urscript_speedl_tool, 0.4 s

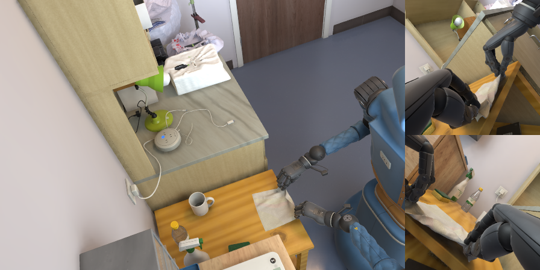R 125 1377 839, -52 82 -25, -73 -58 -36, 0, tips 15 41 124, 24 51 125, 6 53 125, -13 48 121. L 177 1375 701, -48 83 30, 70 56 -43, 0, tips 16 -48 120, 24 -55 125, 6 -52 123, -13 -49 121. Camera 1914, -14 74 66, 98 19 0

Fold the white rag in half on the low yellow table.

speedl(in_tool([-0.012, 0.067, -0.010, 0.10, -0.03, 0.07]), a=5) # right
rq_move(255) # right
set_thumb([0.000, 0.000, 0.000]) # right
set_index([0.000, 0.000, 0.000]) # right
set_middle([0.000, 0.000, 0.000]) # right
set_ring([0.000, 0.000, 0.000]) # right
speedl(in_tool([-0.051, -0.078, -0.026, -0.08, 0.14, 0.20]), a=5) # left
rq_move(255) # left
set_thumb([0.000, 0.000, 0.000]) # left
set_index([0.000, 0.000, 0.000]) # left
set_middle([0.000, 0.000, 0.000]) # left
set_ring([0.000, 0.000, 0.000]) # left
